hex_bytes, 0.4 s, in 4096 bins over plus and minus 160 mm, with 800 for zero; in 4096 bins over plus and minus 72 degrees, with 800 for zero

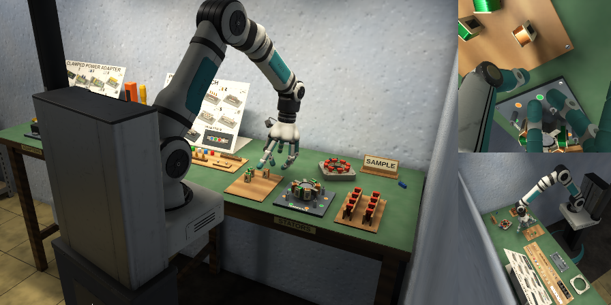R 174 566 1197, -11 99 -12, 90 5 -43, 28, tips 0 -22 147, 112 -37 129, 13 18 147, -12 17 146, -109 -35 133. Base. Camera 644, 0 40 92, 100 0 0

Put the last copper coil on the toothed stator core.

9005B68627BF7F76A4D29800800800800800800800800800800800800800800800800800800
